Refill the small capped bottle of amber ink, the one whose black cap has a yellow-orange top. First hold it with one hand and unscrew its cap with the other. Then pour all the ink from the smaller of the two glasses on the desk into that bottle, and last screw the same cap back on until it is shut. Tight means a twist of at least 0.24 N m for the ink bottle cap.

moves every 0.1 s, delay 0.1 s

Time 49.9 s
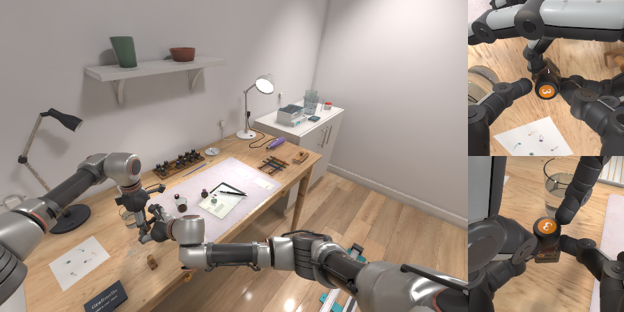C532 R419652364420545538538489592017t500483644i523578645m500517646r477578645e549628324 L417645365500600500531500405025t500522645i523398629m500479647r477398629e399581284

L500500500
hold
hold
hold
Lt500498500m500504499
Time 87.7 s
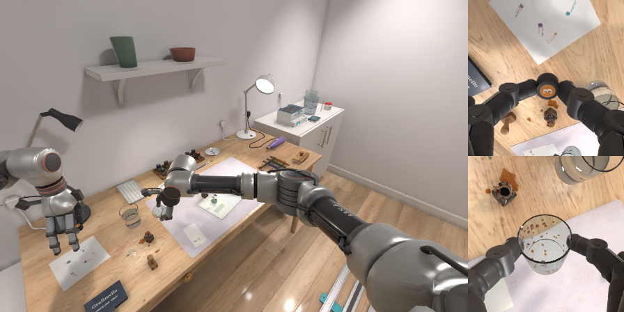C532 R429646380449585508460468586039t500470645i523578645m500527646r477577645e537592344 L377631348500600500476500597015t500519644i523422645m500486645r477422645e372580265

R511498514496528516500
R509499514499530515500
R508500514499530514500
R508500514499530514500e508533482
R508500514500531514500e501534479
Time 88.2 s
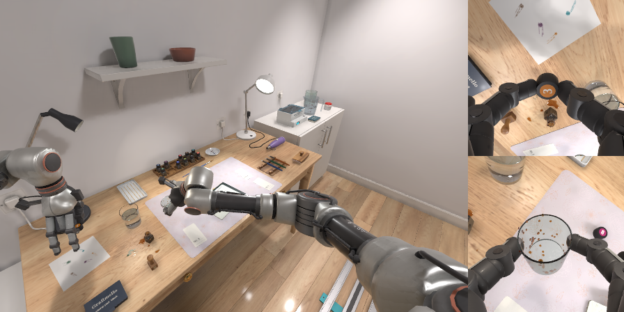C532 R434645389437570534520472594039t500470645i523578645m500527646r477577645e550606340 L377631348500600500476500597015t500519644i523422645m500486645r477422645e372580265

R507499513500531514500e493535476
R507499514500530514500e487534474
R506500514501530514500e481530474
R506504513501530513500e476526474
R505509512500528512500e474521476
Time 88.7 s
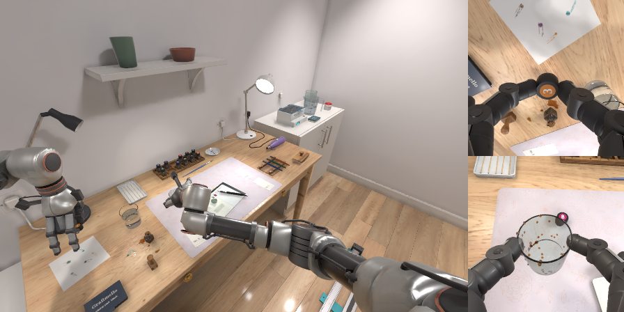C532 R439644397450555567574486566039t500470645i523578645m500527646r477577645e546623328 L377631348500600500476500597015t500519644i523422645m500486645r477422645e372580265

R503520508500519509500e479516480
R501529504501510505500
R500531501501505501500e488514481
R500529500e490513482
R499520499
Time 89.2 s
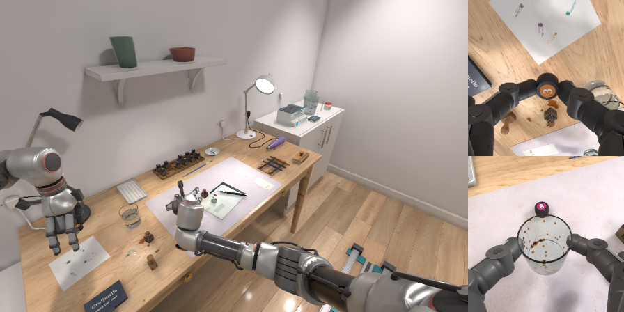C532 R440657401462551577589496546039t500470645i523578645m500527646r477577645e537632317 L377631348500600500476500597015t500519644i523422645m500486645r477422645e372579265

R500511499t500510497m500485496
R500505499t500503499m500495499
Rt500499500m500501500 Lm500528486
Rt500499500m500501500
Rt500498500m500501500
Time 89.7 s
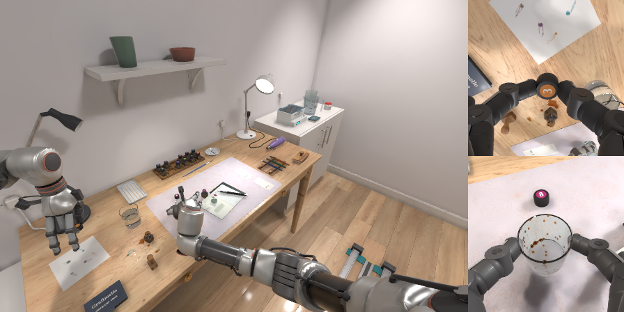C532 R441662401463551578589495546043t500468645i523578645m500529647r477577645e535634314 L377631348500600500476500597015t500519644i523422645m500486646r477422645e372579265

Rt500498500m500502500
Rt500494500i500504498m500506500r500505498
Rt500493500i500514492m500509500r500515492
Ri500514492m500507500r500517491
Ri500513491r500515490
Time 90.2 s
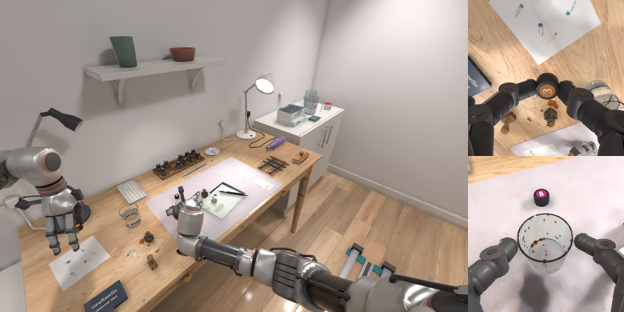C532 R441662401463551578589495546055t500463645i523586641m500536647r477587641e535634314 L377631348500600500476500597015t500519644i523422645m500486646r477422645e372579265

Ri500512491m500501500r500511492
Ri500510493r500508494
Rr500505496 Lt500482492m500527486
Ri500502498r500502498
Ri500501499
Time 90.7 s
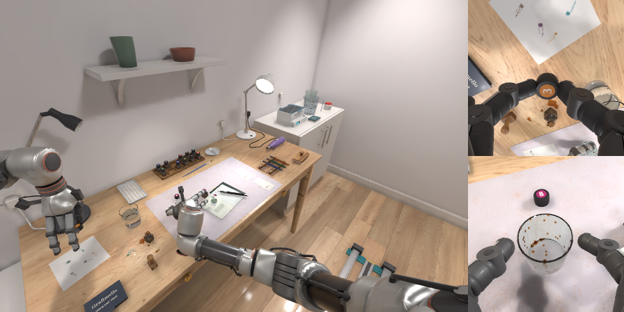C532 R441662401463551578589495546059t500461645i523601630m500538647r477601631e535634314 L377631348500600500476500597015t500518644i523422645m500486646r477422645e372579265

Ri500503497
Rr500503497 Lt500481492m500528485
Rt500497500m500503500
R501496498t500496500m500504500
R503491495
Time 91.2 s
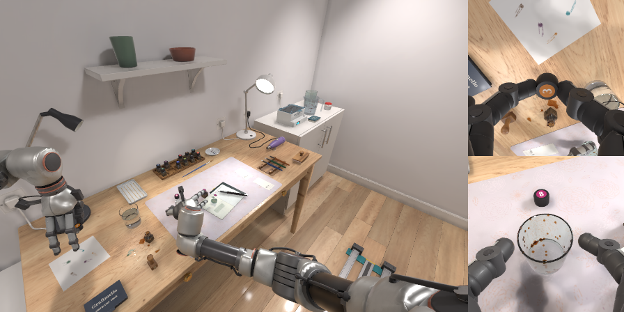C532 R441662400463551578589495546061t500460645i523600631m500539647r477600631e535634314 L377631348500600500476500597015t500518644i523422645m500485646r477422645e372579265

R505484489500499500500
R505478483500497500500
R500479477501492500500e519502501
R495484472502488500500t500503500i500502498m500497500r500502498e521501502
R490490471503485500500t500505500m500491500e520501502
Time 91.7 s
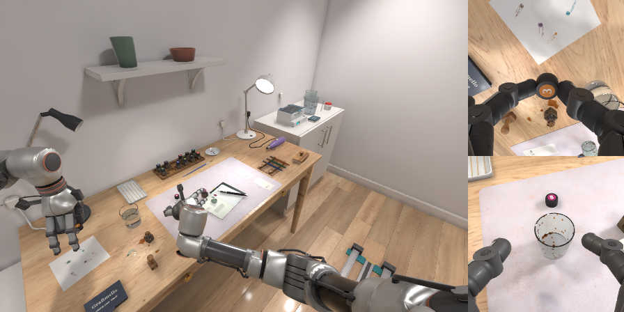C532 R442652391456550575585495553066t500457645i523600631m500541646r477600631e542636313 L377631348500600500476500597015t500518644i523422645m500485646r477422645e372580265

R487495471502483499500m500490500
R486498472502483499500t500505500m500495500
R486498473502483500500t500505500m500496500
R486498473502482500500t500505500m500498500
R487497474503482500500t500500501m500499500e514491511
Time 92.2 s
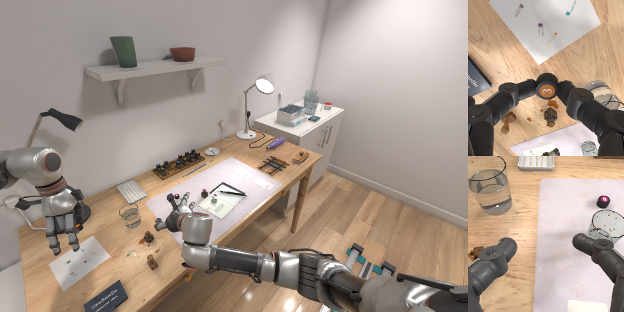C532 R434650375435547560564491576051t500464645i523600632m500532647r477600632e551636315 L377631348500600500476500597015t500518644i523422645m500485646r477422645e372580265

R486498473502483500500t500504500i500502498m500493499r500502498
R486501475502484499500t500502500i500503497m500499500r500503497
R485508482502487499500t500504499i500503497m500495499r500503498
R484515490501490500500t500501500i500504496m500503500r500504496
R488516497r500503497
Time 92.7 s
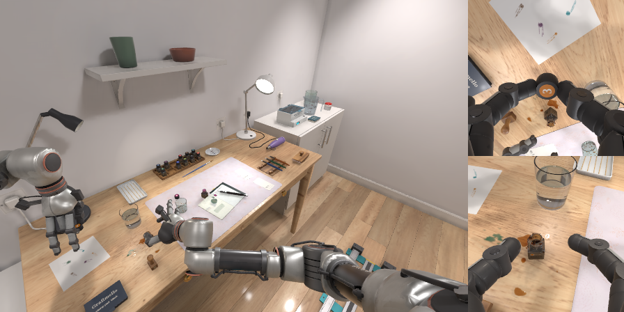C532 R426651362421546542540487591043t500467645i523599632m500528646r477600631e554633319 L377631348500600500476500597015t500518644i523422645m500485646r477422645e372580265

R494511501500498500500
R498505501
hold
hold
hold
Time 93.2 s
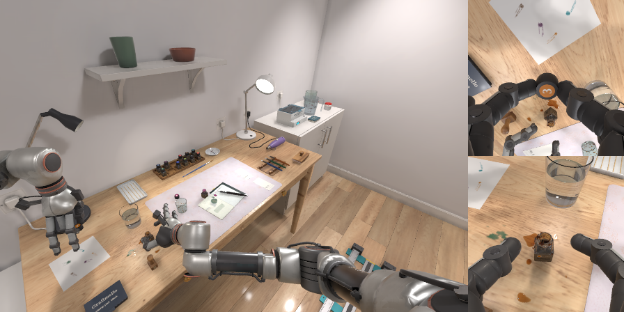C532 R423655362420545539537487592046t500467645i523599632m500531646r477602629e552633318 L377631348500600500476500597015t500518644i523422645m500485646r477422645e372580265

R498504501i500504497
R497508502t500509499i500502498m500488498r500498502
R495514503t500502500i500503497m500499500r500501500e493502497
R493518504t500507499i500501499m500490499r500499501e491503496
R493518505500501500500t500499500i500502499m500503501r500500499e489505494
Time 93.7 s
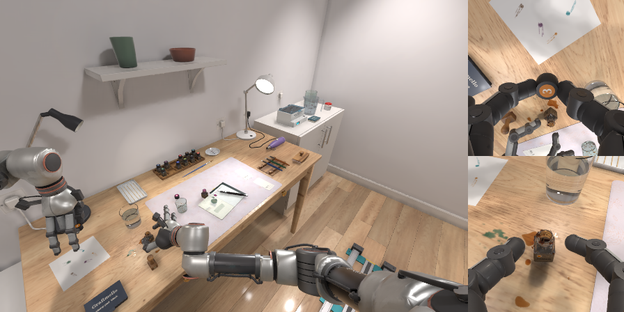C532 R422660363420546539537487592037t500471645i523601630m500526646r477603629e550634317 L377631348500600500476500597015t500518644i523422645m500485646r477422645e372580265

R494516504t500501500m500500501
R496512503m500502501r500503497
R497508501r500502498
hold
R500501500i500502498
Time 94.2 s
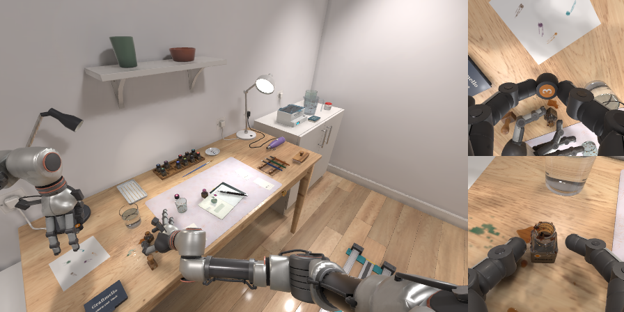C532 R419667364420545540538487592036t500472644i523601631m500526647r477599633e545636315 L377631348500600500476500597015t500518644i523422645m500485646r477422645e372579265

hold
Rt500504500m500495500r500505496
Rt500510500i500502498m500489500
Rt500511500m500488500
Rt500511501m500495500
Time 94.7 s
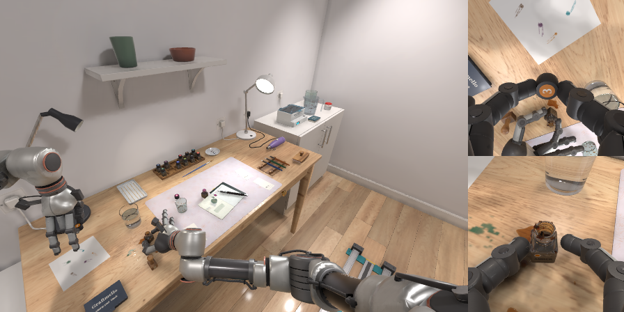C532 R419667364420546540538487592024t500477644i523601631m500519647r477601631e545636314 L377631348500600500476500597015t500518644i523422645m500485646r477422645e372579265

Rt500499500i500502498m500498499
Rt500510495i500500499m500479490r500499500
Rt500522488i500498502m500461477r500497503
Rt500531482i500495504m500454468r500494505
Rt500531483i500494504m500455469r500494505
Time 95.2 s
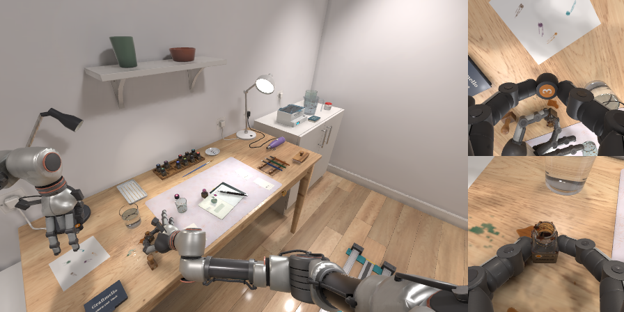C532 R419667364420546540538487592017t500481644i523598634m500516645r477598633e545636314 L377631348500600500476500597015t500518644i523422645m500485646r477422645e372579265

Ri500494504r500493505
R500498500i500493504 L503500501
R500495500i500493504r500496502 L507500503500502500500
R500488500i500493504 L515499506500504500500
R500481500499500501500i500493504r500502499 L526499510500506500500
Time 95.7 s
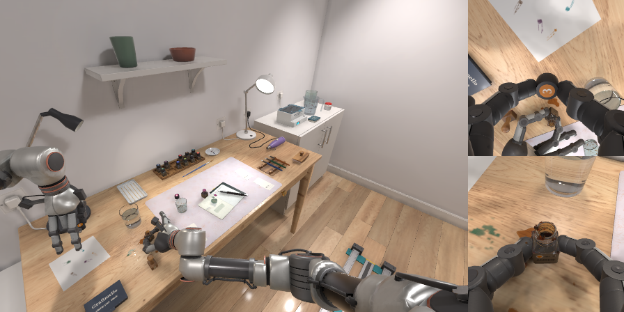C532 R419665364420546540538487592017t500481644i523587640m500516645r477586642e546636315 L379631349500600500478500598015t500518644i523422645m500485646r477422645e373580266

R500477501i500493504 L536498514500508500500
R500476501498500501500i500494503e504488514 L543498517500509501500
R500479500e503489513 L547498519500510500500
R500485500 L548498519500511500500
R500492500 L545500517500510500500
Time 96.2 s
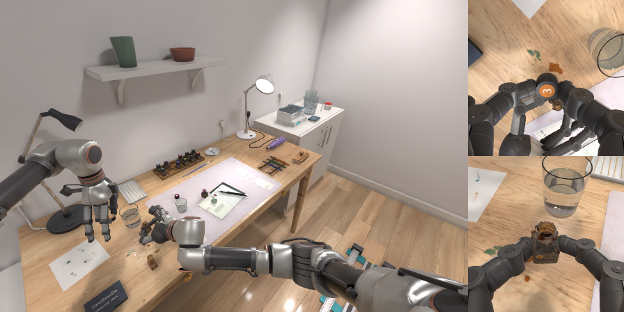C532 R419654365420545539538489592017t500481644i523579645m500516645r477588640e547631320 L401630358500600500495500600015t500518644i523422645m500485646r477422645e383578275

L539504515500507500500
L529506512
L518506507501501500500
L510504503
L503502501
